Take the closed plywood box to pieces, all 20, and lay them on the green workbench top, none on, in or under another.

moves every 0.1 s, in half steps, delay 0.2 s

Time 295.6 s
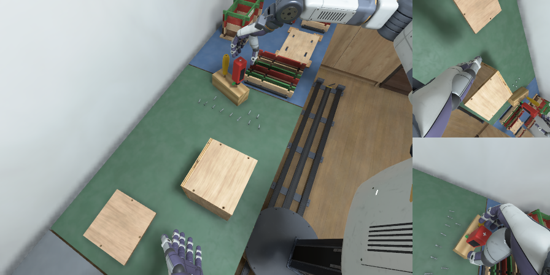C562 R530626396494597478429511570063t516508624i521586626m504586625r488586622l473589609e633583382 L490621260531515594542409500028t555396575i526360601m505347602r482355598l460377585e508595135

R494504426463524503500 L530476550500502500500
R494502426463524503500 L524482540
R494502426463524503500 L513490521
R496502425466524503500
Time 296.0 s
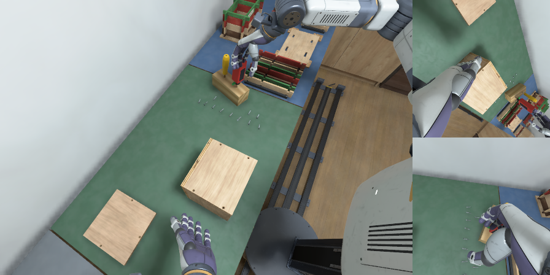C562 R529626381487589457441528576063t516508624i521586626m504586625r488586622l473589609e633584382 L495616269532515593542409500028t555396575i526359601m505347602r482355598l460377585e502605144

R496500425466524503500
R496496425464524504500
R496492425463524503500
R496490425463524503500
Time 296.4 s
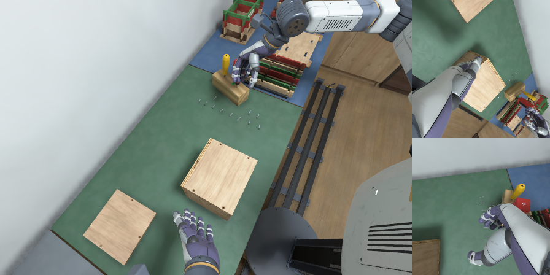C562 R527626366477577441452544576063t516508624i521586626m504586625r488586622l473589609e634584382 L496616270532515593542409500028t555396575i526359601m505347602r482355598l460377585e501606146

R494488423463524503500 Li500501500
R494488423463524503500 Li500497496
R496488422463524503500
R496488425464522504500
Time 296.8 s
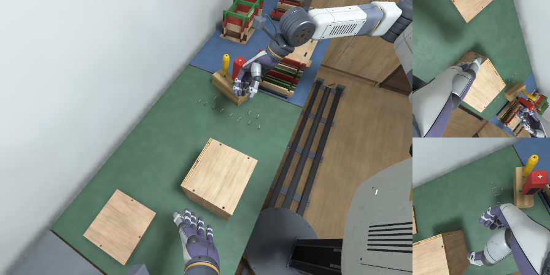C562 R526623351465560428463561570063t516508624i521586626m504586625r488586622l473589609e635585382 L496616270532515593542409500027t555396575i526361603m505347602r482355598l460377585e501606146

R496488422464524504500e503496500
R496490422463524503500
R495488420463524503500
R495490420463524503500 Li500501500
